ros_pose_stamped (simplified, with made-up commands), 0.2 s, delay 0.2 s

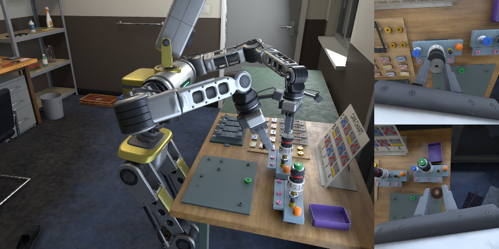R 447 -252 280, 45 12 -88, 26 -96 0, 25. L 509 42 198, 0 0 -100, -24 -97 0, 30. Base. Camera 472 -1044 703, -29 86 -43, 95 32 -2
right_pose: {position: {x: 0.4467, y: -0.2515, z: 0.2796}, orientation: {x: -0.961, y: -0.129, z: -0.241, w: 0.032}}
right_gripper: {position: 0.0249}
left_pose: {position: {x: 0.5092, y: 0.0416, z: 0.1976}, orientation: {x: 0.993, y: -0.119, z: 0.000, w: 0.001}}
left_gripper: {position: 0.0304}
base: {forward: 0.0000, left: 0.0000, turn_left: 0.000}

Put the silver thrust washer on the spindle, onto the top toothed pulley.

right_pose: {position: {x: 0.4466, y: -0.2516, z: 0.2796}, orientation: {x: -0.961, y: -0.129, z: -0.241, w: 0.032}}
right_gripper: {position: 0.0131}
left_pose: {position: {x: 0.5093, y: 0.0423, z: 0.1959}, orientation: {x: 0.993, y: -0.118, z: 0.000, w: 0.000}}
left_gripper: {position: 0.0205}
